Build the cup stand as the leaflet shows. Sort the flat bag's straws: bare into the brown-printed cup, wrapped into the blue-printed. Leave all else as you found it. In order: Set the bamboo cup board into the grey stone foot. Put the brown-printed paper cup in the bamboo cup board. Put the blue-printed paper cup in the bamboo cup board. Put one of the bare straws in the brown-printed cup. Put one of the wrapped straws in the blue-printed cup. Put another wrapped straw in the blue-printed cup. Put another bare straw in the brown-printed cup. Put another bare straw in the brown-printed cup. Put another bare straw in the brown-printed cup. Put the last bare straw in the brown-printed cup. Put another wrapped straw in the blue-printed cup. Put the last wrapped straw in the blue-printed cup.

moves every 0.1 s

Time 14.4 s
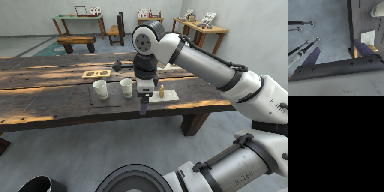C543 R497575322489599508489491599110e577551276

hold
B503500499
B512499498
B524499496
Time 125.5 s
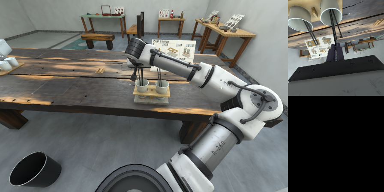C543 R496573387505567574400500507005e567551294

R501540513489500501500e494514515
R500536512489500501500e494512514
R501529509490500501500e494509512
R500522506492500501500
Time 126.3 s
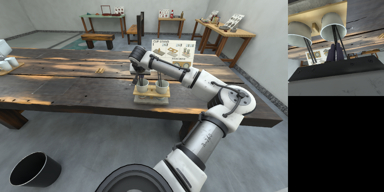C543 R496592393504581559400500507005e563558302

R500500500
hold
R500500500500500500522
hold
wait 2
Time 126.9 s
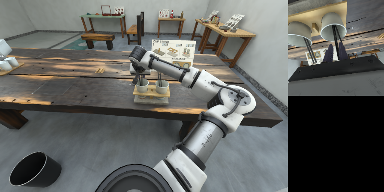C543 R496592393504581559400500507026e563558302

hold
hold
R500499500
R500494497501500500500
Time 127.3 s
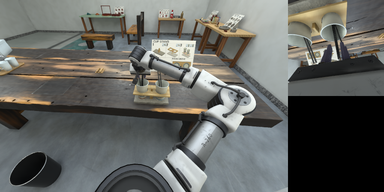C543 R496592393504581559400500507027e563558302

R500487493503500500500
R499475488505500500500
R499463486506500500500e504483487
R499456487506500499500e501478488
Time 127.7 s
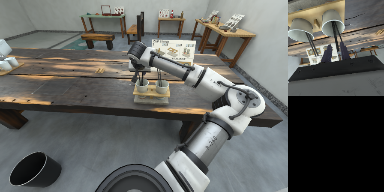C543 R496585389504578563400500507027e565554298

R499456491504500499500e498479491
R499466495502500500500e497485495
R500478499
R501490500
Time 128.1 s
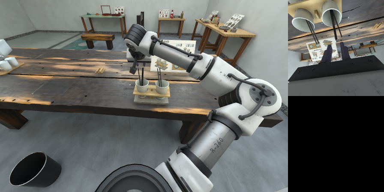C543 R496567386504574567400500507027e564547296

R500497500
hold
hold
B501501500
B505504500
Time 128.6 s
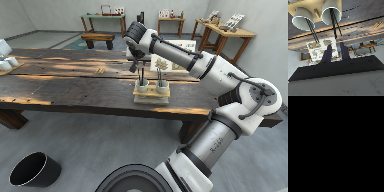C543 R496567386504574567400500507027e564547296

B510507500
B516511500
B522515500
B528519500
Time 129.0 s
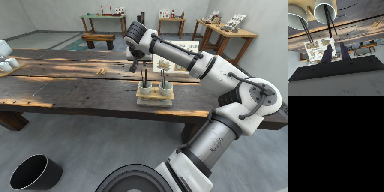C543 R496567386504574567400500507027e565547295

B533522500
B537526500
B541529500
B546531500
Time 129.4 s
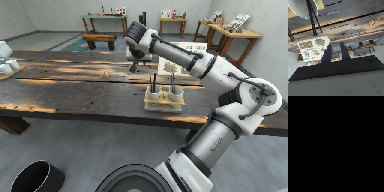C543 R496567386504574567400500507027e566547294

B550533500
B553536500
B555538501
B557540501
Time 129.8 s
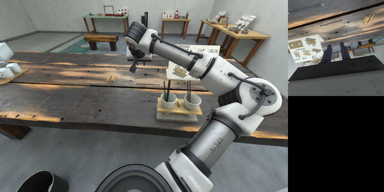C543 R496567386504574567400500507027e567547293

B559541500
B561542500
B562542500
B562543500
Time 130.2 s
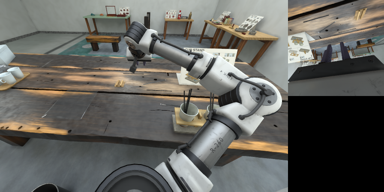C543 R496567386504574567400500507027e567547293

B562542500
B561542500
B560541500
B558540500
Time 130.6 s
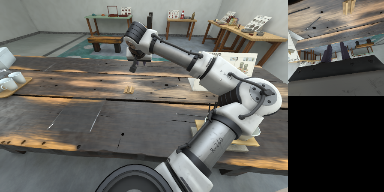C543 R496567386505574567400500507027e567547293

B555538501
B552536501
B549534500
B546531500
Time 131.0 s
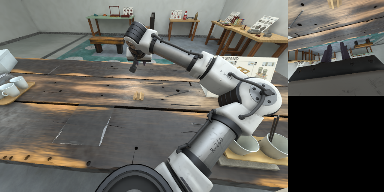C543 R496567386505574567400500507027e566547294

B542529500
B538526500
B533522500
B527518500
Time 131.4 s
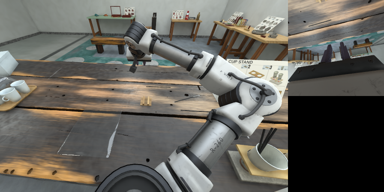C543 R496567386505574567400500507027e566547294

B522515500
B517512500
B511508500
B505504500
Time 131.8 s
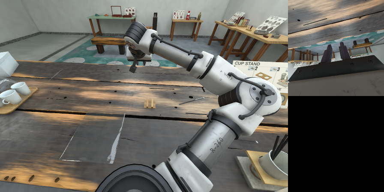C543 R496567386505574567400500507027e564547295

hold
hold
hold
hold
R501501501500498496500
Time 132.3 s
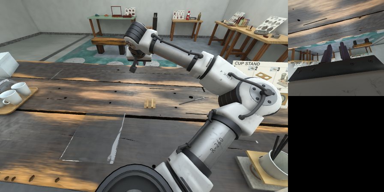C543 R496567386505574567400500507027e564547296

R501502502500496491500
R502505504500492484500e494504510
R504509507499489477500e492503512
R506515512496486471500e488504517
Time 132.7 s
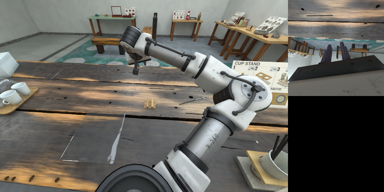C543 R498570388516572567404527493027e562547299

R507517515494484467500e484499518
R507521517491484465500e482499519
R508524518489485465500e480502521
R508526520485485466500
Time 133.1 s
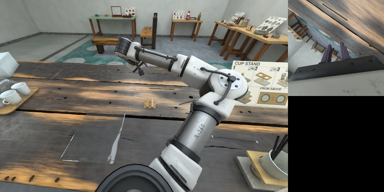C543 R500577395534569564428563470027e555547307

R509528520483485467500
R509528520481486468500
R509529520478487469500
R509531520475487471500
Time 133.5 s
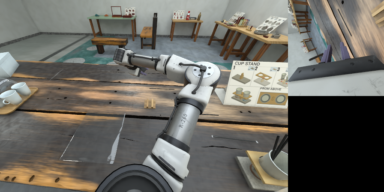C543 R504591404556565552476572435027e543546315

R510533519474488473500
R511535519472488475500e467511522
R511537519470489477500e465516522
R513541518469490480500e466523521
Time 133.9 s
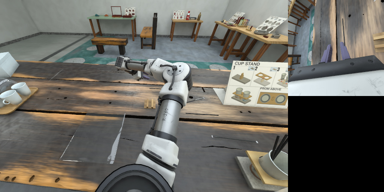C543 R509604411569561538507547412027e529551325

R514545517469490483500e468530520
R515545515474492487500e474532516
R513541512480494491500e479532513
R510531508487497495500e485524508
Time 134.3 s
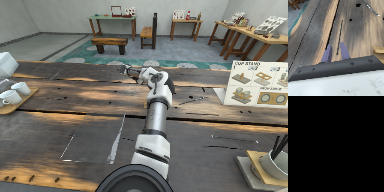C543 R515623418579558522524504403027e517564332

R507521504493498498500e493514504
R504510501497499499500
hold
hold
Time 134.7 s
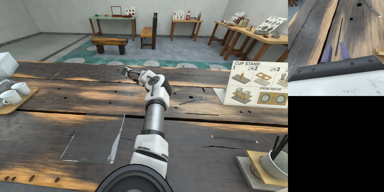C543 R516627419579557521525500403027e515568333

R502503501
R505506501
R510512501
R514516502500499500500
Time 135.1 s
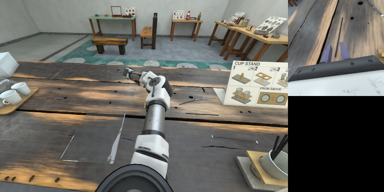C543 R518630419579557521525500403027e516569333

R515520502
R513520502
R508518501
R505514501
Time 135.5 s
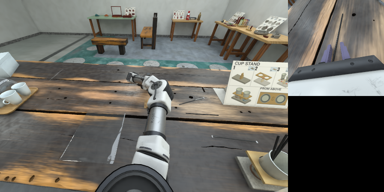C543 R524638420579557521526500403026e518574333

R503509501
R502510500
R502510500500499501500
hold
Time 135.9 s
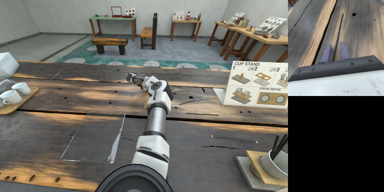C543 R524638420579557522527501404027e518575333

hold
R503510500499500501473
hold
hold
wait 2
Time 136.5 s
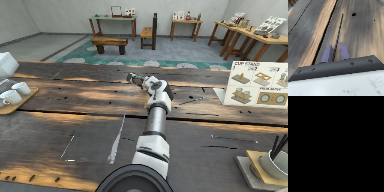C543 R524638420580556522527500404018e518575333

hold
R502510501
hold
R502509501
R502504501
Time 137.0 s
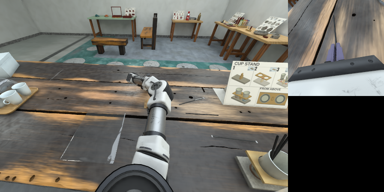C543 R524638420580556522526500404005e518575333

R502497501
R502484501e504487498
R501472500e504480497
R500472499e502482498
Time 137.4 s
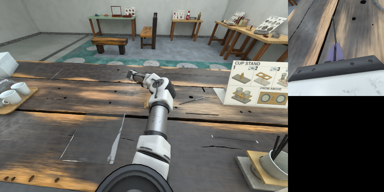C543 R525632420579557522527500404005e519570332

R500481500
R500492500
R500497500
hold
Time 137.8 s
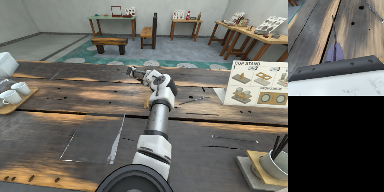C543 R525627420579558522527500404005e520567331

hold
R499495500504500501500
R498488498510499503500
R496477494517498508500
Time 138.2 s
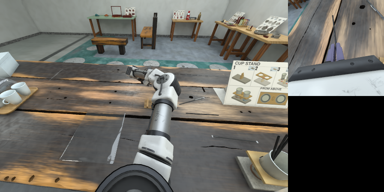C543 R524623419577557528528510404005e523564330

R493467490523497512500
R490457483527496518500
R486451478529496522500e555473461
R484447472527497526500e560492457
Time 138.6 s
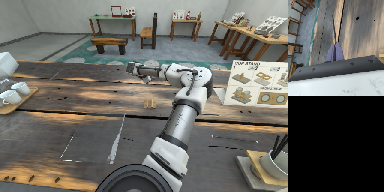C543 R519605412558559555524553418005e543552318

R482446469524497529500e556504457
R482446467521497531500e549507457
R481447465517497532500e541509459
R481449463513497533500e535511461
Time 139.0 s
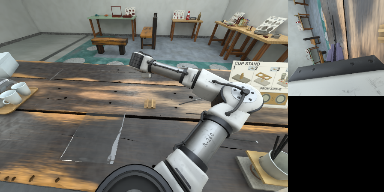C543 R511583397528561574496578438005e564554300

R480450462509497535500e530516465
R480450461505497536500e523519472
R479450460501497537500e518520478
R479450458496498537500
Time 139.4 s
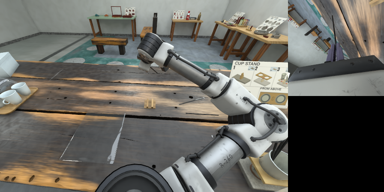C543 R502562380493562578459570441005e574560288

R479451457492498537500
R478453456487497536500
R479455456484497535500e499503502
R480460458481498530500
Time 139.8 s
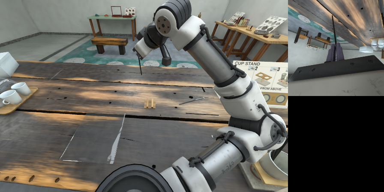C543 R494543362460564566434530431005e576564286

R484467463481498525500
R488478474485498518500
R493488484490498511500
R496495492494499505500
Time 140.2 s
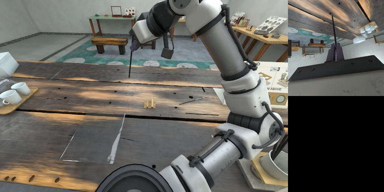C543 R490535352445564553432503426005e574563288

hold
hold
hold
B499500498
B497500491
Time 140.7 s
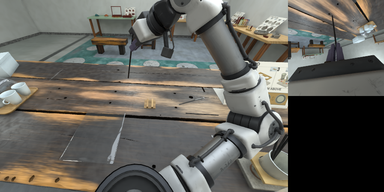C543 R489535351444565552432500426005e574563288

B494499481
B490499470
R501499500500500501500 B487499461
R500499499 B484499452
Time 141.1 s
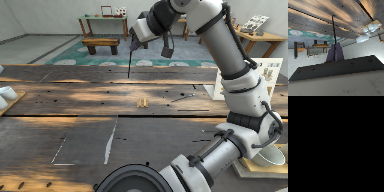C543 R489535351444564552432500426005e574563288

B482499444
B480499437
B478499431
R500500500 B476499427
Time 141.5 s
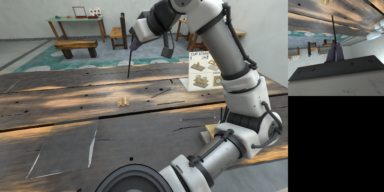C543 R489534351443564552432500426005e577563286

B475499423
B474499421
B474499419
B474499420
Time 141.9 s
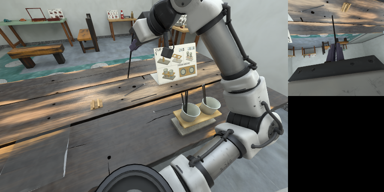C543 R489535351443564552432500426005e574563289

B475499422
B476499425
B478499430
B479499435
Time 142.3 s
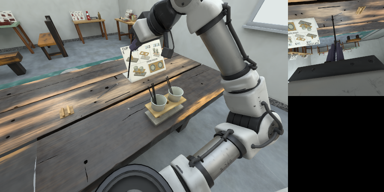C543 R489534351443564552433500426005e574563289

B481499442
B484499450
B487499459
B490499468
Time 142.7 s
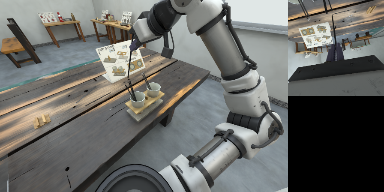C543 R489534351443564552432500426005e574563289

B493499478
B496499488
hold
hold
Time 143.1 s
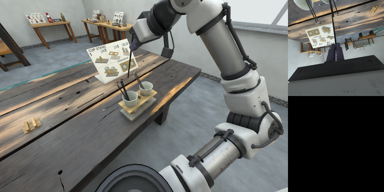C543 R489534351443564552432500426005e574563289

hold
hold
hold
R501507500
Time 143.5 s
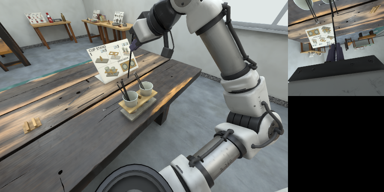C543 R489535351443564552432500426005e574563289

R501516499
R501529500
R500540500500499500500e507530493
R498550502498499498500
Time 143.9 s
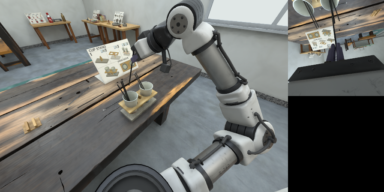C543 R490549351443564551433500426005e576573287

R497554504497499497500
R493554507495500495500e499521501
R490550509493500492500e498509505
R489545509492500490500e495498510
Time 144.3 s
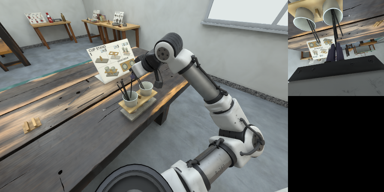C543 R486570355449573545433500426005e577581287

R488542510491500490500e493495514
R490539509492500491500
R491536508492500491500
R493529506493500492500
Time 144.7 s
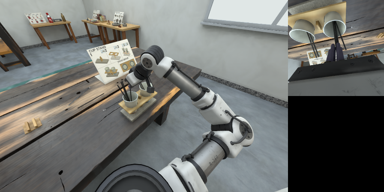C543 R482586358458583537433500426005e573581293

R494521505495500494500
R497514503497500497500
R499508502498500498500
R500503501
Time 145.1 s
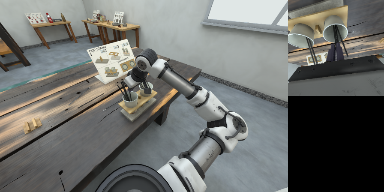C543 R481593360464587532433500425005e571581297

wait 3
R499500500500500500522
hold
R500500500
hold
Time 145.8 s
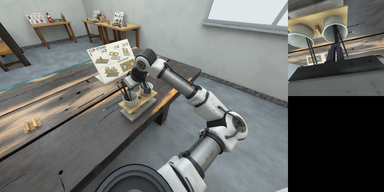C543 R481593360464587532433500425012e571581297

hold
hold
R500499500
R502495498501500501500e503496496
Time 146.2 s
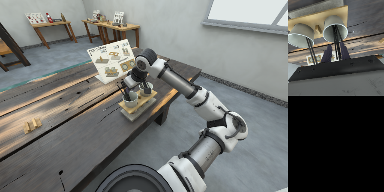C543 R481593360464587532433500425027e571581297

R504488496502500502500
R508477493504499502500
R508467491507497502500
R502460491512493499500
